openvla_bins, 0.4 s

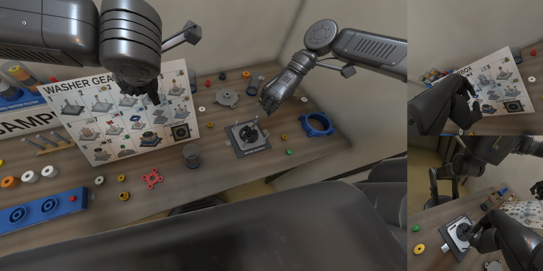R 233 -85 527, -1 49 87, -75 57 -32, 0, tips 16 37 124, 16 57 125, 6 44 70, -10 40 62, -21 39 56. L -138 -99 405, 0 49 87, 60 70 -39, 6, tips 17 -32 106, 18 -62 108, 6 -44 75, -10 -40 66, -22 -39 59. Base. Head -12 59. Camera 566, 0 -49 -87

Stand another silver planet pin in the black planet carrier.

105 151 104 129 91 64 1 128 128 128 128 128 128 128 128 128 128 128 128 128 128 128 128 128 128 128 128 128 15 128 128 128 128 128 128 128 128 128 128 128 128 128 128 128 128 128 128 128 128
